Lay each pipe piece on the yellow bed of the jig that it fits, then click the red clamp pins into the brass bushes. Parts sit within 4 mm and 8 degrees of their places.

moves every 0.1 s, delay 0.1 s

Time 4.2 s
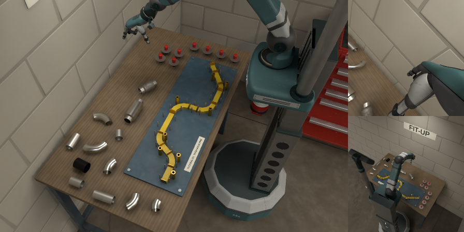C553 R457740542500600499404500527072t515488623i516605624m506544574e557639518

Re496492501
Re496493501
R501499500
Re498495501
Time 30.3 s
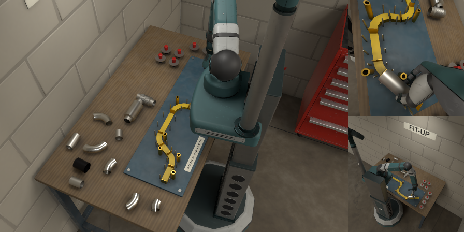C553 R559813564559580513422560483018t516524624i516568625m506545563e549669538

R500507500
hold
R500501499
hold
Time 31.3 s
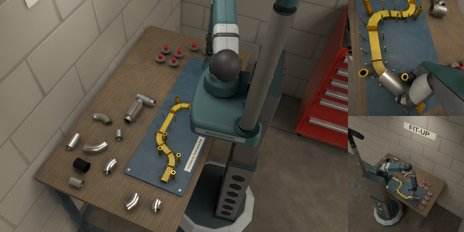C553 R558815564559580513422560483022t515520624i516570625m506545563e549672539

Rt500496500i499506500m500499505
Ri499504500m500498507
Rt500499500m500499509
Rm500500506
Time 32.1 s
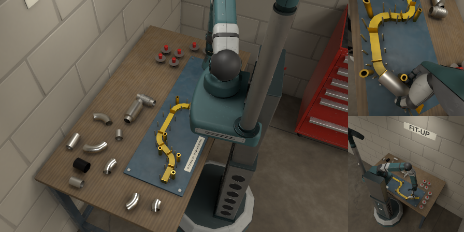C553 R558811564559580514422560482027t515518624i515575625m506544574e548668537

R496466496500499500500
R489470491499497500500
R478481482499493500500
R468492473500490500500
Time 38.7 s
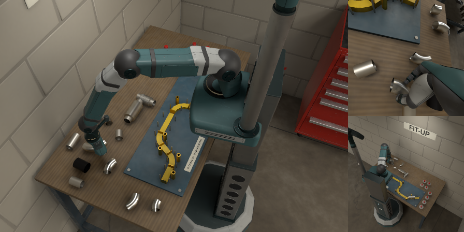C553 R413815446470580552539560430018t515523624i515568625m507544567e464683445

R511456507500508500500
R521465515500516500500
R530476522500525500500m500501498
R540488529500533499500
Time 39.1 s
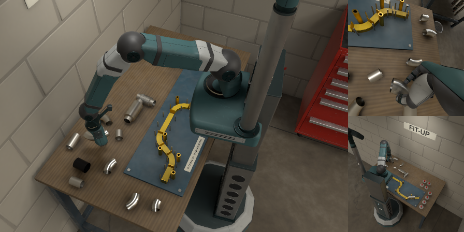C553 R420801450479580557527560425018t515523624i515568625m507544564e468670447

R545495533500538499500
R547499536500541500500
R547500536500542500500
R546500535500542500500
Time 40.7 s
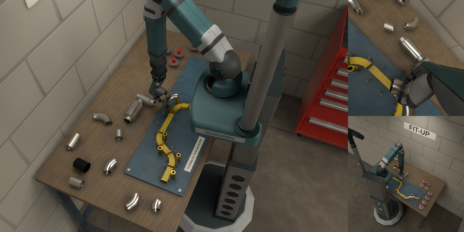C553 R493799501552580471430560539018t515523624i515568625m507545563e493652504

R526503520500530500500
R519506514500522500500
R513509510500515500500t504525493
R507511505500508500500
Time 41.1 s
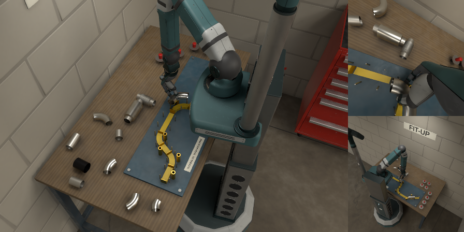C553 R502801507539580455448560560018t515523624i515568625m507545563e501654513

R504511502500504500500
R501508501
R500505501
hold
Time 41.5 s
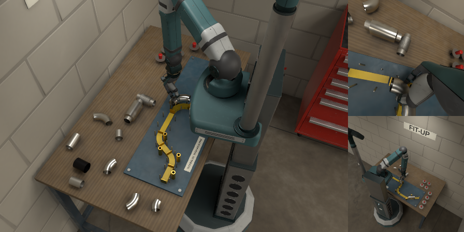C553 R502805508538580453450560562018t516523624i515568625m507545563e501657516

hold
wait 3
R500501500
R500504500500499500500
R500509501
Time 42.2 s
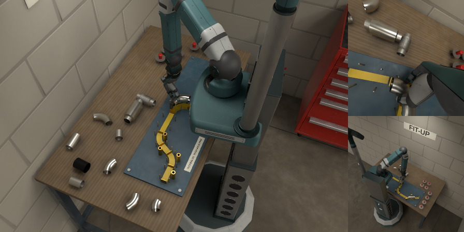C553 R503805508538580453450560562018t516523624i515568625m507545563e500658516

R499513501500498500500
R500516501
R500516501
R500514499
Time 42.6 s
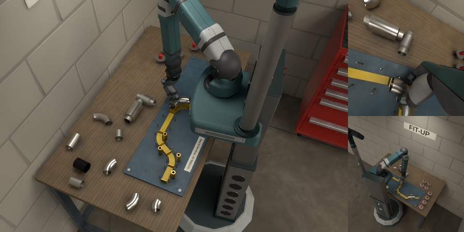C553 R502811508539580454448560561018t516523624i515568625m507545563e498664519

R500511499
R500506499
R501503500
Rt501525493
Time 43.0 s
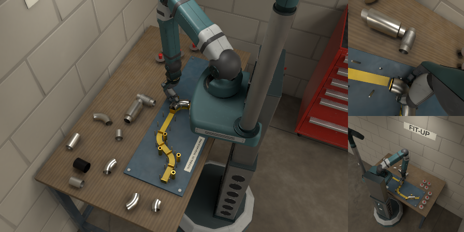C553 R502815508539580454448560561018t516523624i515568625m507545563e497668520

R500500500
hold
hold
R500500500t502519495i503482494
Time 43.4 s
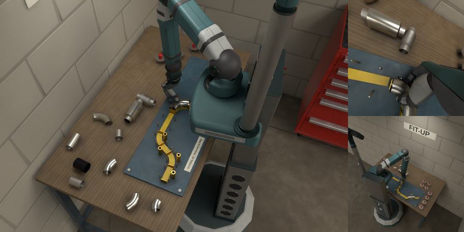C553 R503815508539580454448560561018t515523624i515568625m507545563e497668520

Rt501507499i501494499
Rt500499500i500501500
Rt500497500i500503500
Rt500495500i500505500
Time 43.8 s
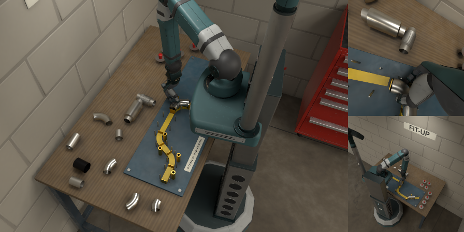C553 R503815508539580454448560561021t515521624i515569625m507545563e497668520

Ri500506500m500499505
Rm500498507
Rt500499500m500498508
Rm500500506
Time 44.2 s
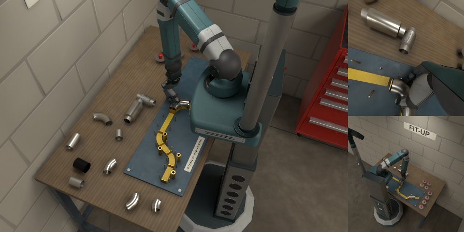C553 R503815508539580454448560561027t515517624i515575625m507543568e497668520

R499500501t500501500m500501504
hold
Rm500500502
hold
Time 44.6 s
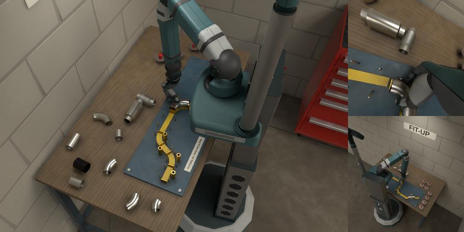C553 R502815508539580454448560561027t515518624i515576625m507543574e497668520

hold
R500497500t500488500i500511500
R500492500
R500481500t500490500
R500471500
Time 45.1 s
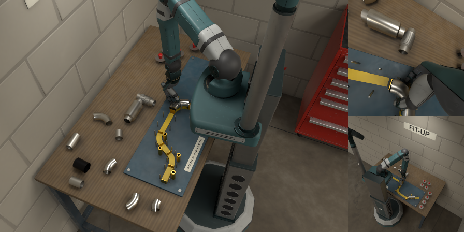C553 R502813508539580454448560561041t515509625i515585625m507543574e498664519

R496467500500498500500
R490469498500496500500
R477479496500493500500
R464490495499489499500
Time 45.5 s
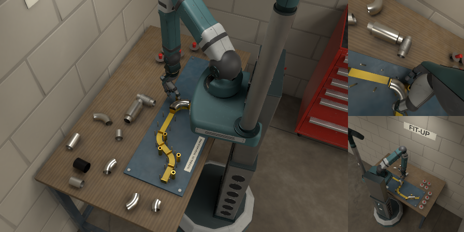C553 R501802508540580456446560560044t515506624i515587625m507543574e500654513

R450497493499485499500
R441499492500484500500
R436500491500484500500
R436500491500485500500
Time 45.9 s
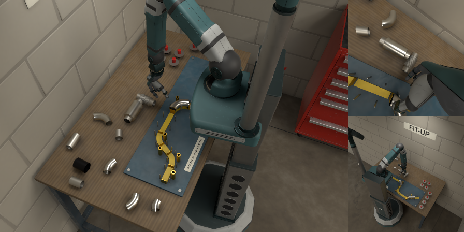C553 R479799505549580465435560546044t515506624i515587625m507543574e488654500

R440500492500488501500
R447500493500491501500
R457500494500493501500
R468500496500495500500
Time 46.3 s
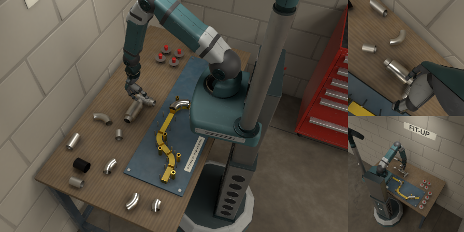C553 R457799503554580473429560536044t515506624i515587625m507543574e481658494

R479500498500497500500
R488500499
R495501499500499501500
R499502500
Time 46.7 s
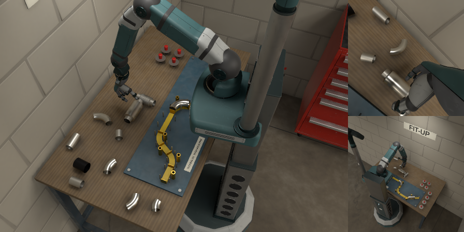C553 R447799501555580476427561532044t515506624i515587625m507543574e478662491

R500503500
R500504500
R500505500
R500505500
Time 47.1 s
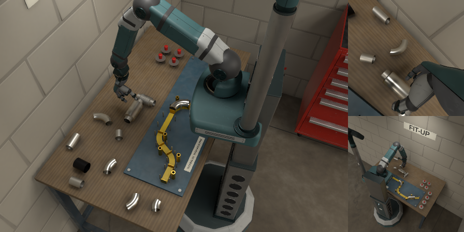C553 R447800501555580476427560532044t515506624i515587625m507543574e477662491

R500503500
R500502500
hold
hold
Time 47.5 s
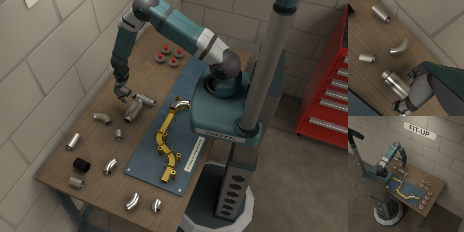C553 R447802501555580476427560532044t515506624i515587625m507543574e477664491

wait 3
R499502501
R498506501
R500512500500501500500
R502518499
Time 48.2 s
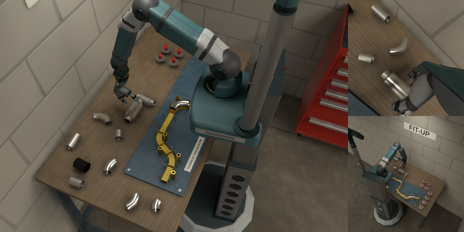C553 R446803501555580476427560532044t515506624i515587625m507543574e476665491

R502521499
R502522500
R501522500
R501521500
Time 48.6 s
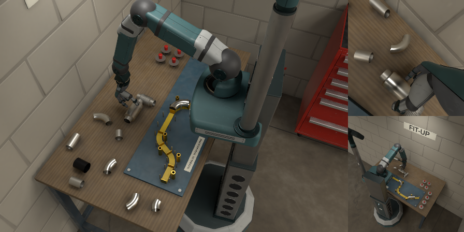C553 R447812501555580476427560532044t515506624i515587625m507543574e473673493

R502518499
R503515499
R502509499
R502505499
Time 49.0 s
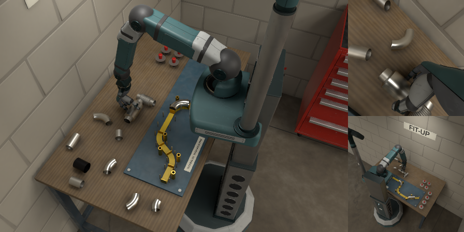C553 R448819501555580476427560532044t515506624i515587625m507543574e472678493

hold
hold
R501502500t500505500i500494500
R501503500
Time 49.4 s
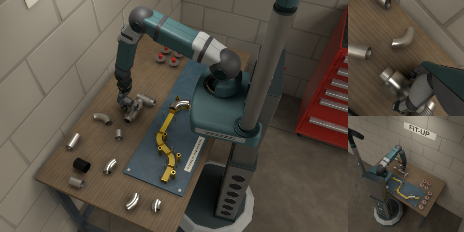C553 R448820501555580476427560532043t515506624i515586625m507543574e472679493

R500503500i500494500
R500503500t500504500i500499500
Rt500499500
Rt501509500i501491500m500500499
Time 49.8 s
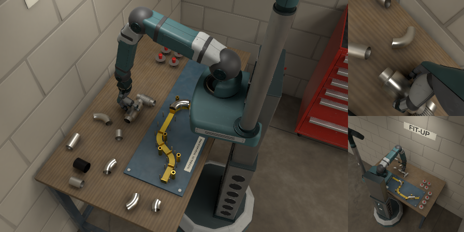C553 R448820501555580476427560532037t515510625i515580625m507543574e472679494

Rt501520498i502481498m500500497
Rt502528496i503474495
Rt502527495m500500497
Rt502529494i503474494m500500497
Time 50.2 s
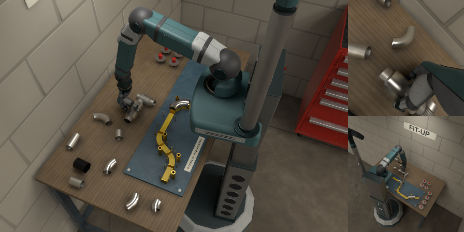C553 R448821501555580476427560532034t515511625i515577625m507543571e472679494

R500497499m500500497
R500492499m500500497
R500480500t502528495m500500497
R501468500
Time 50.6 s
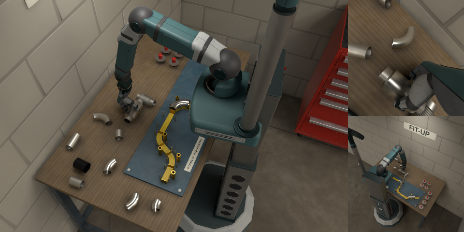C553 R448820501555580476427560532033t515512624i516578626m507543568e472678493

R503459499m500500497
R508456497
R518461494
R530470489m500501498
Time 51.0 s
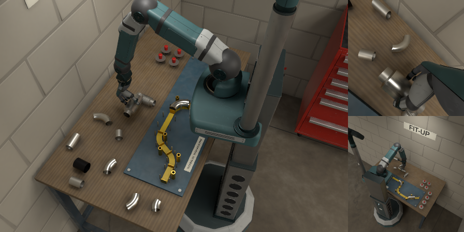C553 R451802500554580476427560532033t515512624i516578626m507543564e478661491

R541483485
R549492482
R553498481
R552499481
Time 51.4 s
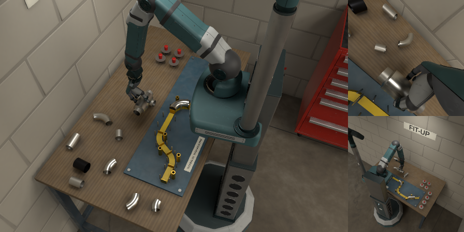C553 R468796493554580476427560532034t515512624i516578626m507544563e484651489

R546501483
R539504485
R529508489500501499500
R521512492
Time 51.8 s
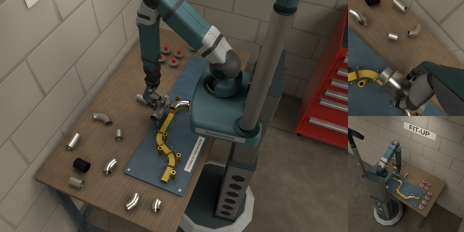C553 R487798486555580476427560533034t515512624i516578626m507544563e485651491

R512514496
R506513498
R501509499
R500504500
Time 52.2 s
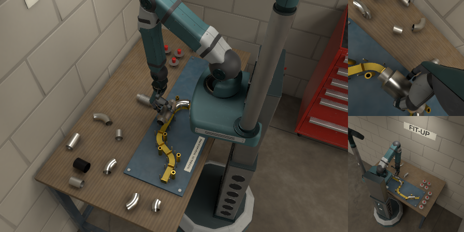C553 R491803485555580475427560533034t515512624i516578626m507544563e482656493

R500501500500500500500
hold
R500499500
hold
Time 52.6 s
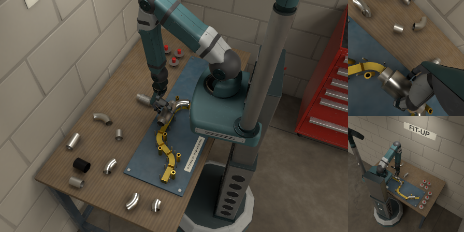C553 R491804485555580475427560533034t515512624i516578626m507544563e482656493

hold
Rt503527495m500501500
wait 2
R499502499
R499505499
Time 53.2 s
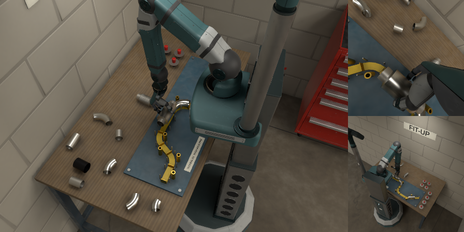C553 R491804485555580475427560533034t516512624i516578626m507545563e482657493

R499511498500499500500
R498516498
R498518498
R500518499
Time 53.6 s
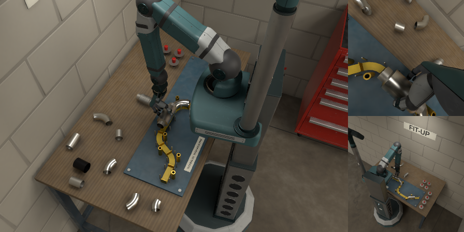C553 R490809484555580476427560532034t516512624i516578626m507545563e478663494

R500516500
R500513501
R500509500
hold
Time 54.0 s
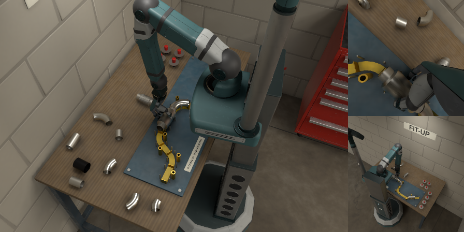C553 R490815484555580476427560532035t514511624i516577625m507545563e476668495

R501504499t505530495i501476494
hold
hold
R502498499
R502495500
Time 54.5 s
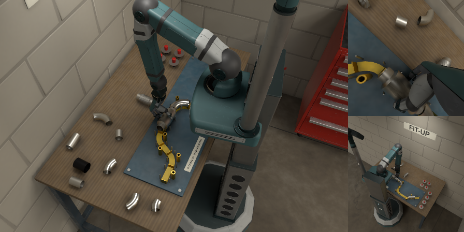C553 R490815484555580476427560532035t514510624i515576625m507545563e476668495

R502495501t507531494
R502496503500502500500t505529495
R502497504500502500500
R502498503500502500500t500528495i503474494
